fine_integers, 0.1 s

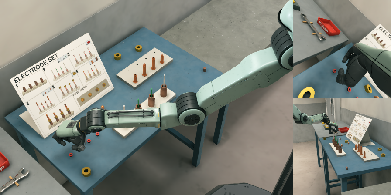R 784 320 63, 7 -1 -100, 100 2 7, 13, tips 22 33 128, 23 80 130, 8 52 90, -14 48 79. Base. Camera 103 1056 1402, 28 -62 -74, -91 -41 0
78414,32041,6262,21580,22015,674,1328,2197,3341,12844,2305,7953,13044,805,5204,8967,-1377,4841,7944,0,0,0

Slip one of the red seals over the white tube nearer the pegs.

78532,32137,6042,21541,22065,929,1346,2200,3324,12846,2282,7948,13034,803,5211,8899,-1375,4800,7909,7,0,-1
